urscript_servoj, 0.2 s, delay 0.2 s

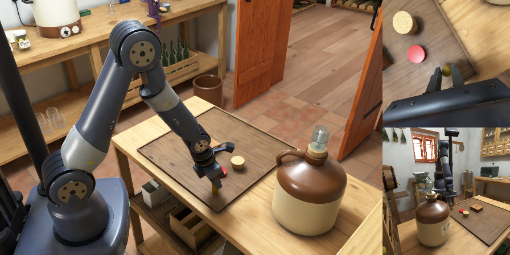R joints -20 41 109 3 11 -3, 459 150 58, 29 12 -95, 36 -93 -1, 24. Torso joints 528. Base. Camera 322 -632 855, 6 81 -58, 99 -11 -4
servoj([-0.3542, 0.7165, 1.9098, 0.0488, 0.1999, -0.0583])
rq_move(200)
set_torso([0.528])
set_base([0.000, 0.000, 0.0000])

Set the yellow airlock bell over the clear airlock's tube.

servoj([-0.3561, 0.7162, 1.9073, 0.0404, 0.2047, -0.0482])
rq_move(214)
